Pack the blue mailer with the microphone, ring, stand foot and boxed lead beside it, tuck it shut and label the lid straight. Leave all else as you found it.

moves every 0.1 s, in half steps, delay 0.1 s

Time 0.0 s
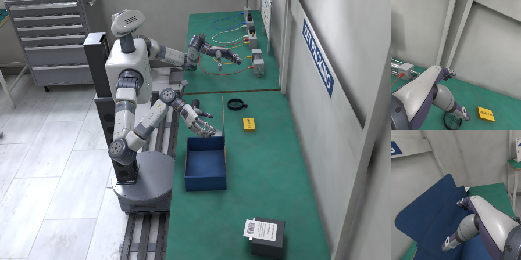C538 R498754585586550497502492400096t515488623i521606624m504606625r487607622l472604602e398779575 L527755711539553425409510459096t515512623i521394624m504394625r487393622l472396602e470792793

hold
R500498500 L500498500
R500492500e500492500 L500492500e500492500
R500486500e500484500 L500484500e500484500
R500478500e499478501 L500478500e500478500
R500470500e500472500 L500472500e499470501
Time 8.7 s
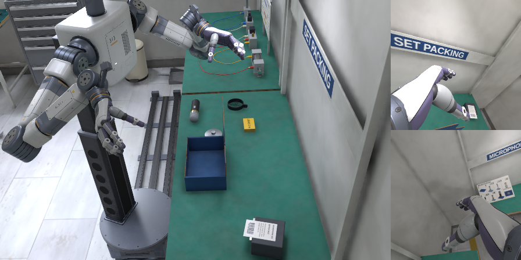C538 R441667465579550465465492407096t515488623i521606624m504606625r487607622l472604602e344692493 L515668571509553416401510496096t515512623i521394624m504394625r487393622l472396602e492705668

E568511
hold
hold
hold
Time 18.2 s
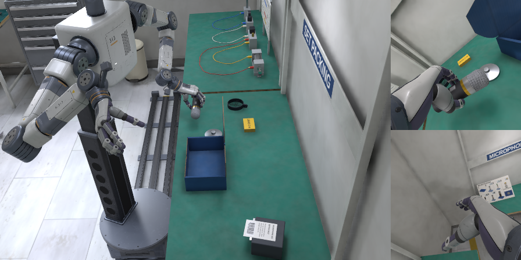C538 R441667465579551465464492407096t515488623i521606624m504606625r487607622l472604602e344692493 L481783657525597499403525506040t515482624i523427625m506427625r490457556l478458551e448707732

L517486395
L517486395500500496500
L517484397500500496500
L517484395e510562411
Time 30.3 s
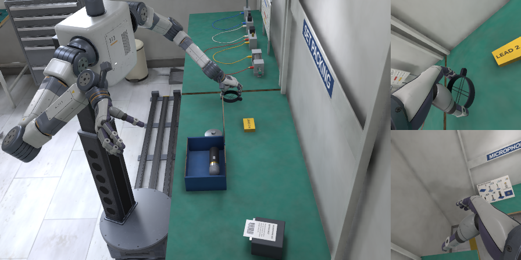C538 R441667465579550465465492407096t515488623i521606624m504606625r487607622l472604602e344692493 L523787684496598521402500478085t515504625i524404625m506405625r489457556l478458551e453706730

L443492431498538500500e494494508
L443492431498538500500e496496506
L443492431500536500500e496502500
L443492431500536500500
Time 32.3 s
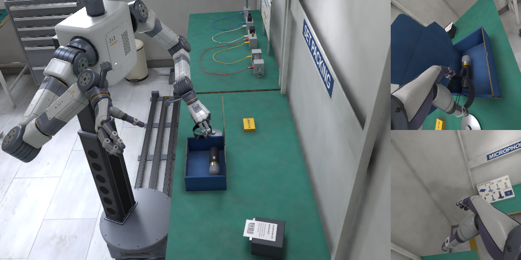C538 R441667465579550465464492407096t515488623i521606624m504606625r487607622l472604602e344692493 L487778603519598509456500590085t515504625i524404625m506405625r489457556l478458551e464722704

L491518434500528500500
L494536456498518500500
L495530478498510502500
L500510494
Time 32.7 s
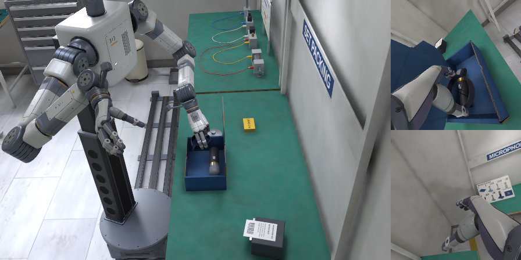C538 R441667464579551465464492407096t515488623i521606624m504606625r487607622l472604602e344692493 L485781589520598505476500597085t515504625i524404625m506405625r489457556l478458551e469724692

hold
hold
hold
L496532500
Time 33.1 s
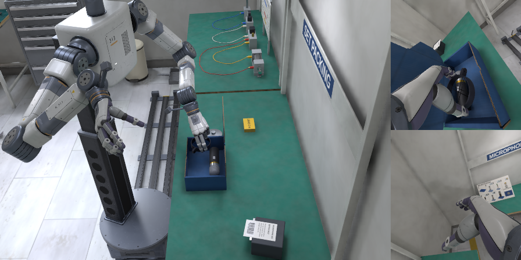C538 R441667465579550465465492407096t515488623i521606624m504606625r487607622l472604602e344692493 L485783588520598504477500597085t515504625i524404625m506405625r489457556l478458551e470724692

L492564500
L490576502
L490570502
L490562500
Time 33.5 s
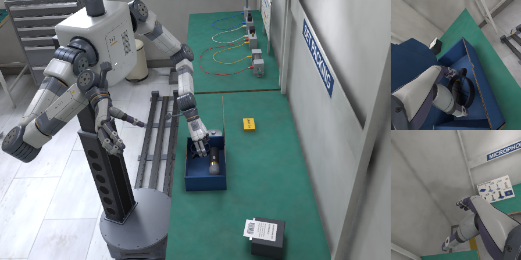C538 R441667465579551465465492407096t515488623i521606624m504606625r487607622l472604602e344692493 L484793588520598505477500597085t515504625i524404625m506405625r489457556l478458551e466727690

L490556500t501483502
L494544500
L496530500
L498516500
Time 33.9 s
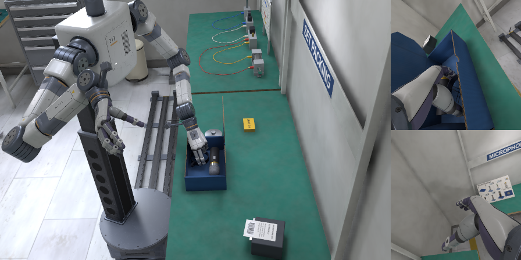C538 R441667465579550465465492407096t515488623i521606624m504606625r487607622l472604602e344692493 L482805588520598504477500597085t515504625i524404625m506405626r489457556l478458551e461730688

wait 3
Lt500491501i499505501m500505500
Lt499500500i500501500m500501500
Lt500502500i500498500m500498500
Lt500504500i500496500m500496500
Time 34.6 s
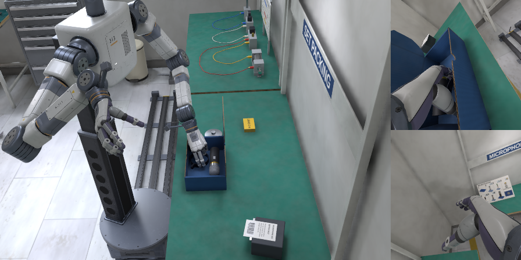C538 R441667465579550465465492407096t515488623i521606624m504606625r487607622l472604602e344692493 L481807588520598504477500597086t515505624i524404625m506405626r489457556l478458551e461731687

Lt501505499i500490499m500490500r500501502l500501501
Lt500505499i500493499r500501504l500501503
Lt500502499
Lm500499500r500501506l501502506
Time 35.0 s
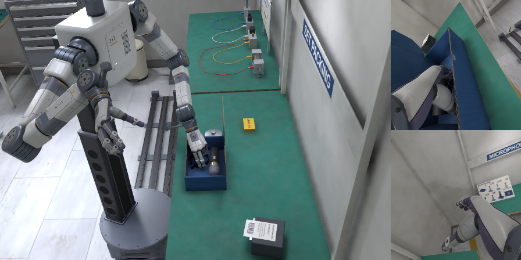C538 R441667465579550465465492407096t515488623i521606624m504606625r487607622l472604602e344692493 L481807588520598504477500597096t515511623i524395624m506396626r490458558l478459552e461731687

Ll501500503
Lr500501505l500499503
Lr500500502l500500502
Lr500500502l500500502
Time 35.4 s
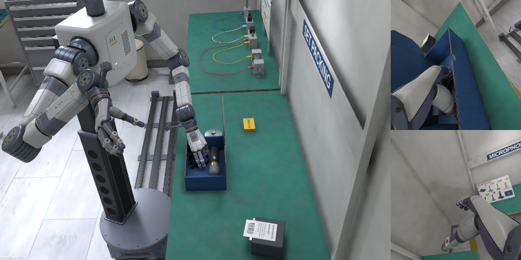C538 R441667465579550465465492407096t515488623i521606624m504606625r487607622l472604602e344692493 L481807588520598504477500597096t515511623i524395624m506395626r490459564l478460557e461731687

hold
Ll501500501
hold
hold
Ll500501500
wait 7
L502490500
L504472500e516488505
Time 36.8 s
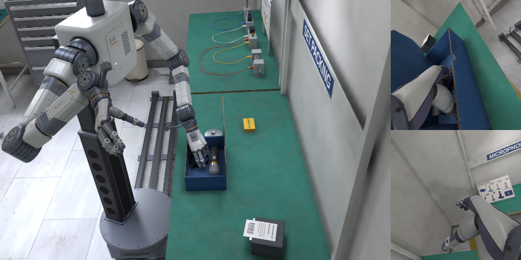C538 R441667465579550465465492407096t515488623i521606624m504606625r487607622l472604602e344692493 L481806588520598504477500597096t515511623i524395624m506395626r490459566l478461559e461731688

L508446500
L512420499
L514402499
L516394499
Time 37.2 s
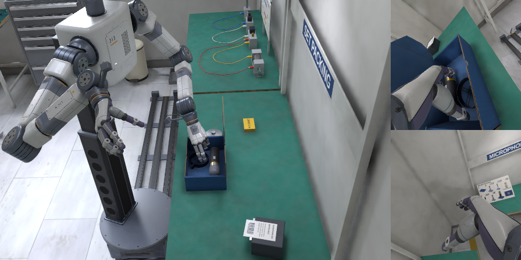C538 R441667465579550465465492407096t515488623i521606624m504606625r487607622l472604602e344692493 L483794588520598504477501597096t515511623i524395624m506395626r490459566l478461559e465728690

L510418500
L504460500
L500490500
hold
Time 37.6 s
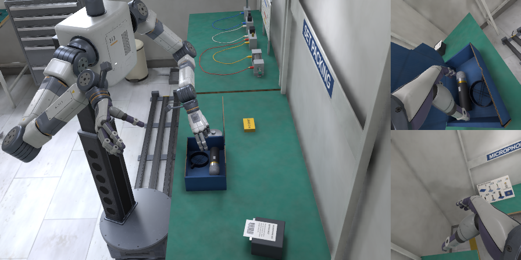C538 R441667465579550465465492407096t515488623i521606624m504606625r487607622l472604602e344692493 L485780588520598504477500597096t515511623i524395624m506395626r490459566l478461559e470723692

hold
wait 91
Li498500500m500507500
Li496500500m498530494
Lt500501500i493499500m499553474
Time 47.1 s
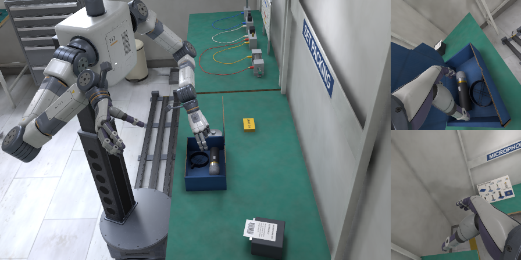C538 R441667465579550465465492407096t515488623i521606624m504606625r487607622l472604602e344692493 L485780588520598504477500597096t515511623i522395624m506405625r490459566l478461559e470723692

Li493500499m500551459
Li497500500m500530459
Li497499499m500510474
Lm501502492
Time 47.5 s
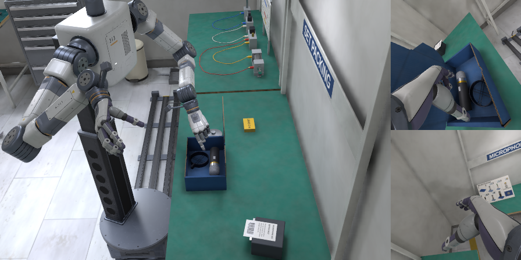C538 R441667465579550465465492407096t515488623i521606624m504606625r487607622l472604602e344692493 L485780588520598504477500597071t515512623i516397625m506456582r490459566l478461559e470723692

Li499498499m500500495
hold
Lm500500497
hold
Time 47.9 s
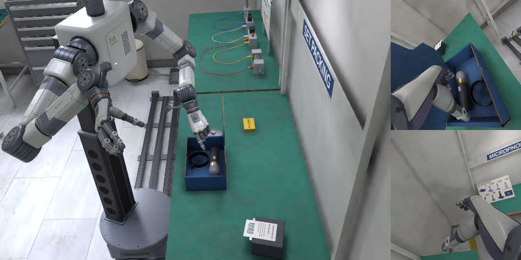C538 R441667465579550465465492407096t515488623i521606624m504606625r487607622l472604602e344692493 L485780588520598504477500597071t515512623i515398625m506456574r490459566l478461559e470723692

Lt500495501i500502500
L507494526500496498500t500483502i500512501
L517488561502490498500t500484501
L524488587502488498500t500488500
L524494593500486498500t500490500i500507499e492462576
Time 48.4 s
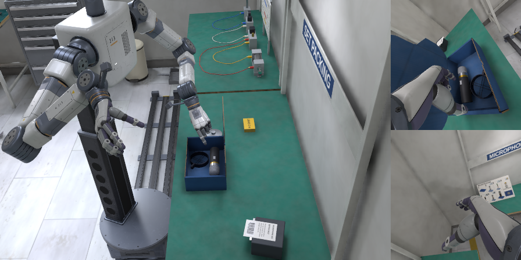C538 R441667464579550466465492407096t515488623i521606624m504606625r487607622l472604602e344692493 L487779596521598506473500596049t515497625i515410626m506456574r490459566l478461559e469722697

L524504593500486498500t500489500i500509499
L524514589502486498500t500494500i500510500
L524522587502486496500t500497500i500505500
L524528585502484496500t500498500i500504500
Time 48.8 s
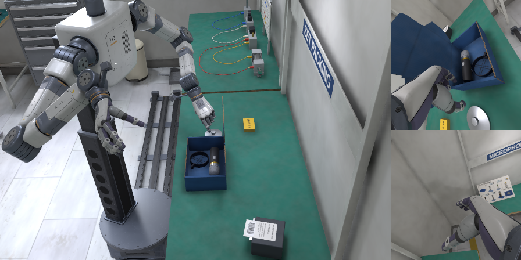C538 R441667465579550465465492407096t515488623i521606624m504606625r487607622l472604602e344692493 L493780616522597509463500593035t515487625i515419626m506456574r490459566l478461559e466714713

L522536583502484498500t500497500i500504500m500500499
L522542581502486498500t500501500i500501500m501500500
L517532559502490498500t500498500i500504500
Lt500499500i499499500
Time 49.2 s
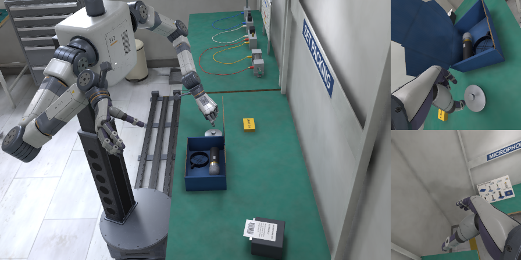C538 R441667465579550465465492407096t515488623i521606624m504606625r487607622l472604602e344692493 L497788634522597512453500588032t515486625i515423626m507456574r490459566l478461559e460708725

L502502502m499500500
Li500498500m499500500
hold
L500508500t500499500i500501500
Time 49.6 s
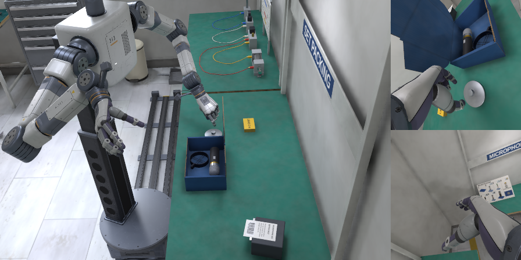C538 R441667464579551465465492407096t515488623i521606624m504606625r487607622l472604602e344692493 L498788635523597512453500588031t515485625i515422626m506456574r490459566l478461559e459708725

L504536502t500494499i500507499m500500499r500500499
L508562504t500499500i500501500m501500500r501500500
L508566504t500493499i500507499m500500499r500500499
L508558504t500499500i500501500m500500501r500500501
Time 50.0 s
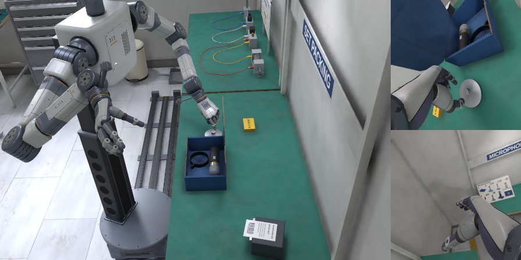C538 R441667465579550465465492407096t515488623i521606624m504606625r487607622l472604602e344692493 L499797635522597512453500588026t515482624i515425625m506456574r490460566l478461559e458711723

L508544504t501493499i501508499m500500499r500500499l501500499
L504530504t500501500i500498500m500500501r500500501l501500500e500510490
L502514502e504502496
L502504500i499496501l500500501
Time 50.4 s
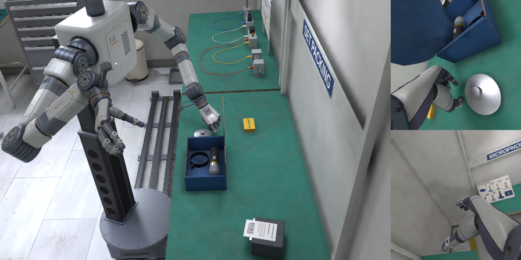C538 R441667465579550465465492407096t515488623i521606624m504606625r487607622l472604602e344692493 L500805636522597512453500588020t515478624i516429625m506456574r490460566l479461559e457715719

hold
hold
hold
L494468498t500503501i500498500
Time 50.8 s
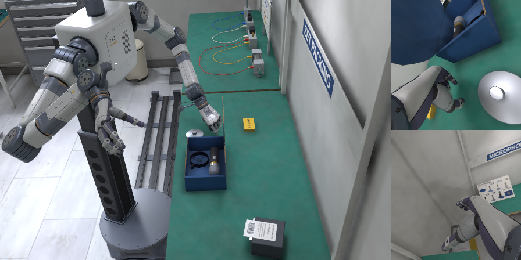C538 R441667465579550465465492407096t515488623i521606624m504606625r487607622l472604602e344692493 L500806636523597512453500588024t515480624i515426626m506456574r490460566l479461560e457716719

L490438496t500505501i500496500
L490424494t500504500
L490428494
L494456496
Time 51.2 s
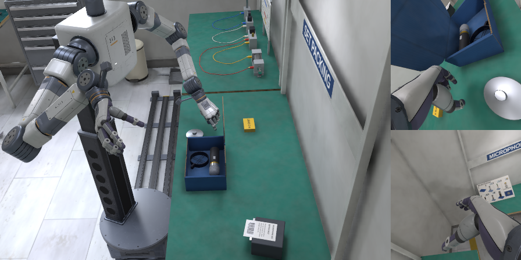C538 R441667465579550465465492407096t515488623i521606624m504606625r487607622l472604602e344692493 L498793635523597512453500588030t515484625i515422626m506456574r490460567l479461560e459711723

L498484498
hold
hold
hold
L466498506500514500500
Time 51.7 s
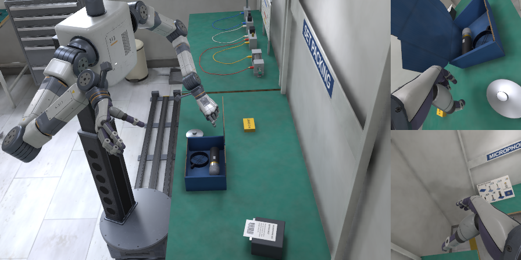C538 R441667465579550465465492407096t515488623i521606624m504606625r487607622l472604602e344692493 L498790635523597512453500588030t515484624i515422626m506456574r490460567l479461560e460709724

L432496509500530500500
L416494512498536500500
L422494512498534500500
L450498508500522500500
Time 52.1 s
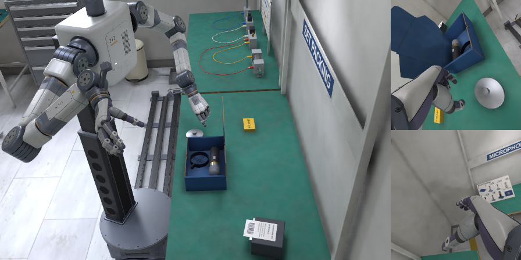C538 R441667465579550465465492407096t515488623i521606624m504606625r487607622l472604602e344692493 L483788637525597506474500597030t515484624i515422626m506456574r490460567l479461560e457703730

L482500501
L498500498
hold
hold
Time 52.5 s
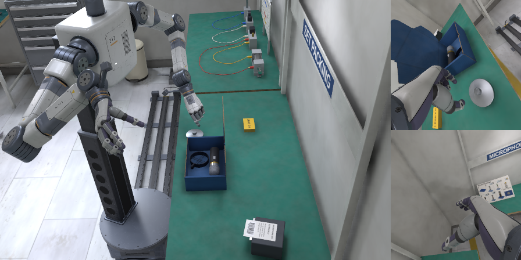C538 R441667465579551465465492407096t515488623i521606624m504606625r487607622l472604602e344692493 L480788637525597506477500597030t515484624i515422626m506456574r490460567l479461560e457703730

L476514503t500496500i500503500r500500499
L456530504t501491499i501509499m500500498r500500498l500500499
L466544504t500496500i500504500m500500499r500500499l501500500
L490550502t500491499i501509499m500500498r500500498l500500498
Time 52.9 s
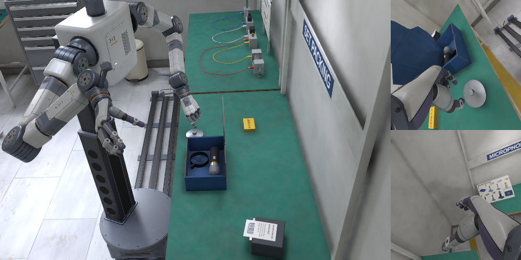C538 R441667465579550465465492407096t515488623i521606624m504606625r487607622l472604602e344692493 L474794637525597506477500597021t516478624i515428625m506456573r490460565l479461559e453706730

L504550502t499502501i499498500m500500501r500500501l500500501e495522484
L506548502
L508540502l500500501
L504530502t500502500
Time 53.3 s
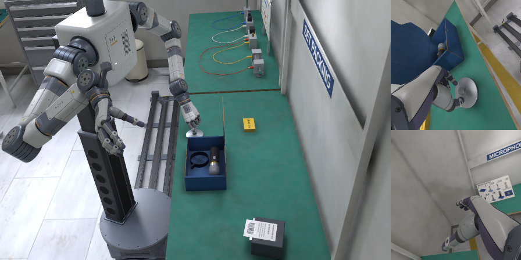C538 R441667465579551465465492407096t515488623i521606624m504606625r487607622l472604602e344692493 L475803638525597506477500597023t515479625i515427625m506457574r490460566l478461560e452710728

L502514502
hold
hold
hold
L496470498t500504500i500496500
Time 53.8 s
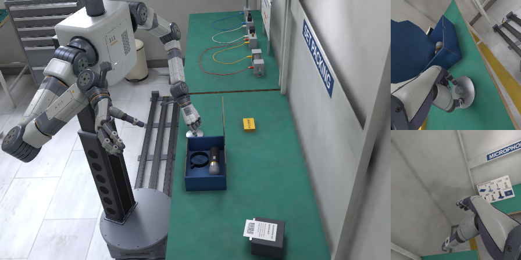C538 R441667465579550465465492407096t515488623i521606624m504606625r487607622l472604602e344692493 L476805638525597506477500597024t515480624i515426625m506456574r490460566l478461560e451712726

L490438496
L488424497
L488430499
L492454498
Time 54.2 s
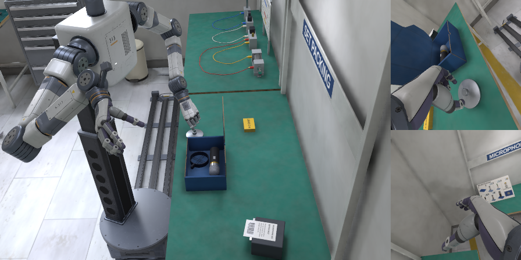C538 R441667465579550465465492407096t515488623i521606624m504606625r487607622l472604602e344692493 L474795637525597506477500597029t514484624i515422625m506456574r490460566l478461560e453707730

hold
hold
hold
hold
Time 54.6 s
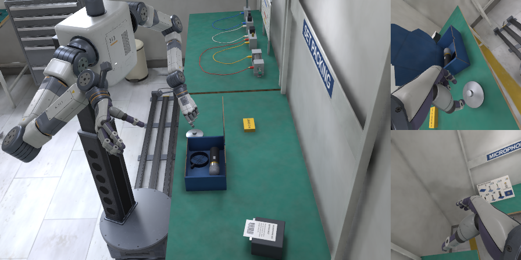C538 R441667465579550465465492407096t515488623i521606624m504606625r487607622l472604602e344692493 L473789637525597506477500597030t514484624i515422625m506456574r490460566l478461560e454704731

L506528502t500496500i500504500
L510556504t501494500i501505500r500500499
L510564504t500497500i500503500r500501500
L508554504t501494499i501505499r500500499
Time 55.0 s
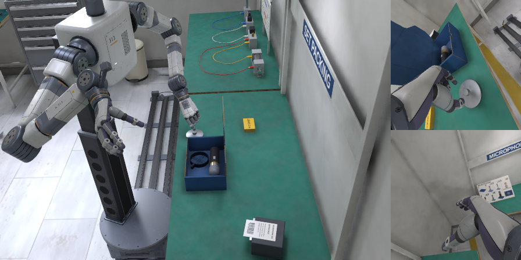C538 R441667465579550465465492407096t515488623i521606624m504606625r487607622l472604602e344692493 L474797638525597506477500597024t515480624i515426625m506456574r490460566l478461560e453707730

L506544502t500501500i499500500r500500501
L504532500t500501500
L504516500i500498501
hold
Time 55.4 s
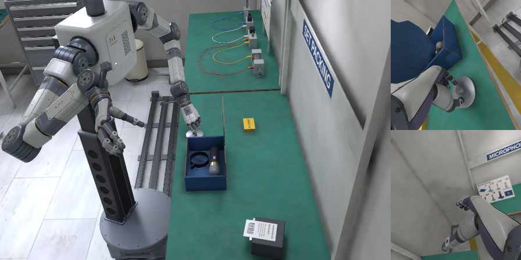C538 R441667465579550465465492407096t515488623i521606624m504606625r487607622l472604602e344692493 L476805638525597506477500597023t515479624i515426625m506456574r490460566l478461560e451712727

hold
L500500500
hold
L496484500t500505500i500496500
L492454498
L490432496
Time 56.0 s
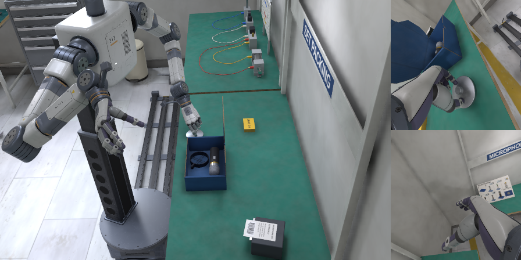C538 R441667465579550465465492407096t515488623i521606624m504606625r487607622l472604602e344692493 L476804638525597506477500597025t515481624i515425626m506456574r490460567l478461560e451711727

L490424498e521460521
L490440498
hold
L498494500
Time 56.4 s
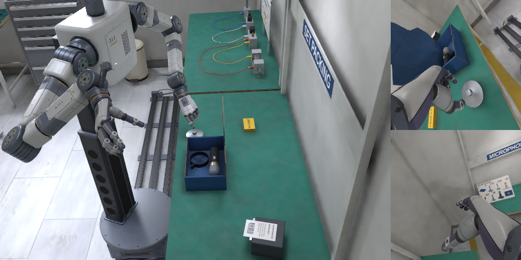C538 R441667465579550465465492407096t515488623i521606624m504606625r487607622l472604602e344692493 L473790637525597506477500597031t515485624i515422626m506456574r490460567l478461560e454704731

hold
hold
L506530502t500496500i500504500
L510556502t500494499i500505499r500500499
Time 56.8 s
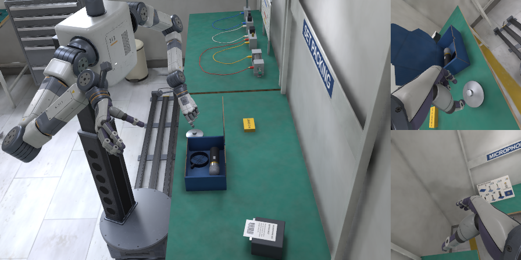C538 R441667465579550465465492407096t515488623i521606624m504606625r487607622l472604602e344692493 L474792638525597506477500597030t515484624i515423626m506456574r490460567l478461560e454705731

L508562502t500496500i500504500
L508554502t500494499i500506499m500500499l501500499
L506544502t500502500i499500500m500500501l501500500
L504532502t500501500
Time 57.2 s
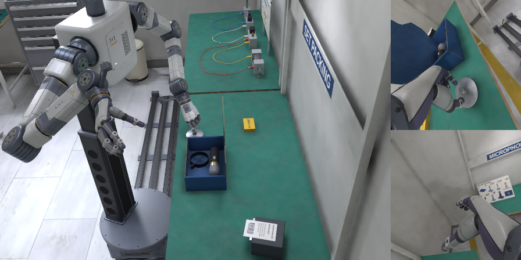C538 R441667465579551465465492407096t515488623i521606624m504606625r487607622l472604602e344692493 L475803638525597506477500597021t515478624i515429625m506457574r490460566l479461559e451711727

L502518502t500502501m500500501
Li500499500
hold
hold
L496468498t500504500i500496500
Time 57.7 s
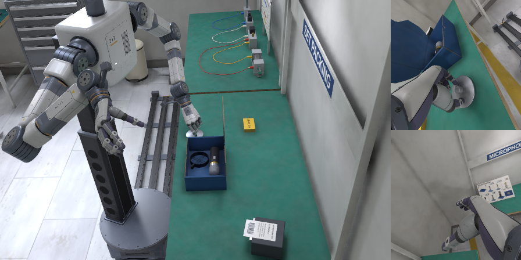C538 R441667465579550465465492407096t515488623i521606624m504606625r487607622l472604602e344692493 L476806638525597506477500597024t515480625i515426625m506457575r490460566l479461559e451712727

L490438496
L488424497t500504500
L488430499
L494454498i500499500
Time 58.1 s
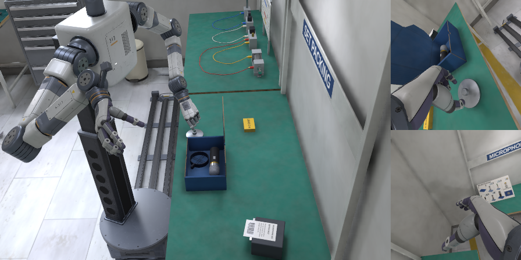C538 R441667465579550465465492407096t515488623i521606624m504606625r487607622l472604602e344692493 L474793637525597506477500597030t515484625i515422625m506457575r490460566l479461559e453705731

hold
hold
hold
hold
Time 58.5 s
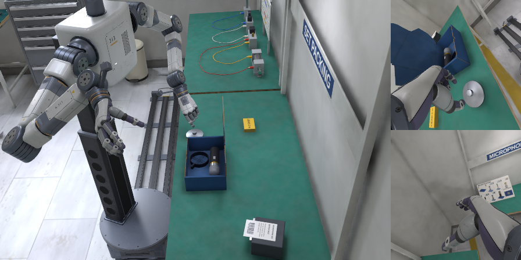C538 R441667465579550465465492407096t515488623i521606624m504606625r487607622l472604602e344692493 L473789637525597506477500597031t515485625i515422625m506457575r490460566l479461559e453704732

L504528502t500496500i500504500
L508556502t501494499i501505500m500500499
L510564502t500496500i500504500
L510554502t500494499i500505499
